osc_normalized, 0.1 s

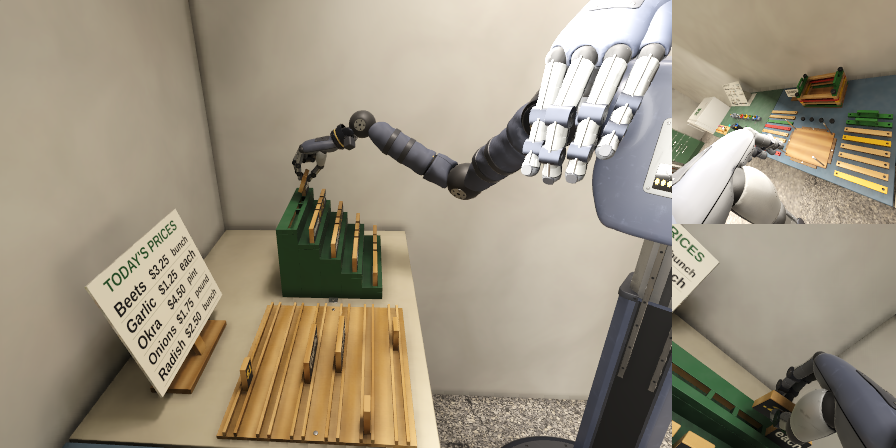R 183 -840 271, 15 -34 -93, 63 -70 35, 7, tips 15 35 124, 24 57 126, 7 58 125, -10 43 56, -22 42 51. L 504 -69 536, 0 0 -100, -100 0 0, 96, tips 15 12 123, 21 -106 124, 4 -106 125, -13 -107 122, -28 -104 102. Base. Camera 900 52 633, -62 -67 -41, -72 69 -3

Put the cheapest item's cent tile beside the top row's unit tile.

[0.006, -0.002, -0.063, -0.014, -0.001, -0.014, 1.00, 0.003, -0.005, 0.006, 0.000, -0.010, 0.001, 0.000, 0.000, 0.000, 0.000, 0.000, 0.000, 0.000, 0.000, 0.000, 0.000, 0.000, 0.000, 0.000, 0.000, 0.000, -1.00, 0.000, 0.000, 0.000, 0.000, 0.000, 0.000, 0.000, 0.000, 0.000, 0.000, 0.000, 0.000, 0.000, 0.000, 0.000, 0.000, 0.000, 0.000]
